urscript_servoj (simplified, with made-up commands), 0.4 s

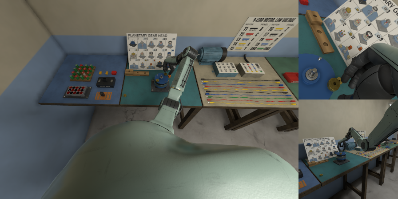R joints 43 42 72 31 -93 -50, 650 -382 1003, 0 1 -100, 97 25 0, 23, tips 20 35 149, 31 77 150, 8 77 150, -13 48 80. Torso joints 688. Base. Camera 94 -27 1652, 48 -17 -86, -33 -94 0
servoj([0.7549, 0.7357, 1.2640, 0.5333, -1.6154, -0.8741])
rq_move(203)
set_thumb([0.020, 0.035, 0.149])
set_index([0.031, 0.077, 0.150])
set_middle([0.008, 0.077, 0.150])
set_ring([-0.013, 0.048, 0.080])
set_torso([0.688])
set_base([0.000, 0.000, 0.0000])

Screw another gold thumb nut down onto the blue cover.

servoj([0.7434, 0.6318, 1.4585, 0.5316, -1.6840, -0.8211])
rq_move(202)
set_index([0.031, 0.078, 0.149])
set_middle([0.008, 0.077, 0.149])
set_base([0.000, 0.000, -0.0005])
